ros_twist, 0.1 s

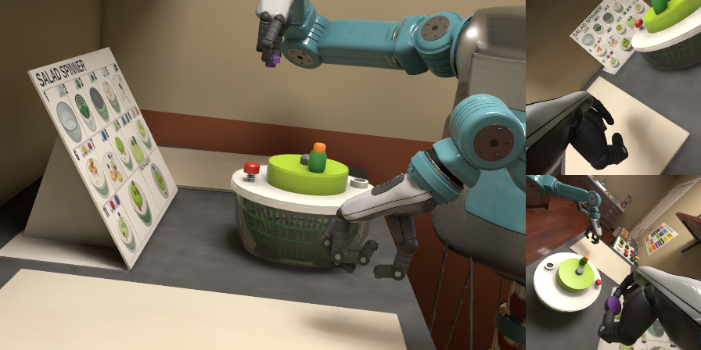R 381 -356 280, 0 -2 -100, 82 57 -1, 14, tips 17 26 107, 17 66 108, 6 45 63. L 571 47 85, 0 0 -100, -57 82 0, 10, tips 18 -29 107, 18 -65 108, 7 -44 74. Base. Camera 1218 541 402, -67 -70 -25, -74 66 11

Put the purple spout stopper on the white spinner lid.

right_twist: {linear: {x: -0.036, y: 0.222, z: -0.017}, angular: {x: 0.01, y: 0.01, z: 0.67}}
right_gripper: {position: 0.000}
right_thumb: {thumb_x: 0.000, thumb_y: 0.000, thumb_z: 0.000}
right_index: {index_x: 0.000, index_y: 0.000, index_z: 0.000}
right_middle: {middle_x: 0.000, middle_y: 0.000, middle_z: 0.000}
left_twist: {linear: {x: 0.000, y: 0.000, z: 0.000}, angular: {x: 0.00, y: 0.00, z: 0.00}}
left_gripper: {position: 0.010}
left_thumb: {thumb_x: 0.000, thumb_y: 0.000, thumb_z: 0.000}
left_index: {index_x: 0.000, index_y: 0.000, index_z: 0.000}
left_middle: {middle_x: 0.000, middle_y: 0.000, middle_z: 0.000}
cmd_vel: {linear: {x: 0.000, y: 0.000}, angular: {z: 0.00}}
